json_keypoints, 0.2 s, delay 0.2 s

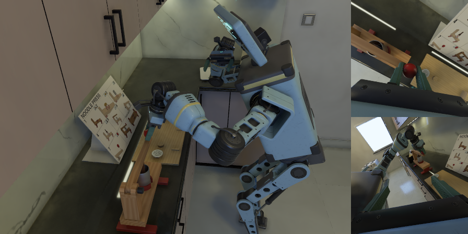R 304 -1 353, 9 96 -27, 98 -14 -16, 110. L 501 457 245, 34 14 -93, 42 -91 2, 32. Base. Camera 109 1307 931, 26 -80 -55, -96 -28 -3
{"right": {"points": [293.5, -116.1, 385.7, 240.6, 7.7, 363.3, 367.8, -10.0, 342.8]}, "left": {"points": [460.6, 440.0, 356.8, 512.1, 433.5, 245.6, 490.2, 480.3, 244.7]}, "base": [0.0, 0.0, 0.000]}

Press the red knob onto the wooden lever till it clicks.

{"right": {"points": [293.3, -116.3, 385.5, 240.4, 7.5, 363.1, 367.6, -10.2, 342.6]}, "left": {"points": [460.6, 437.2, 352.8, 504.7, 447.2, 241.2, 496.2, 465.3, 241.3]}, "base": [-0.1, -0.1, 0.000]}
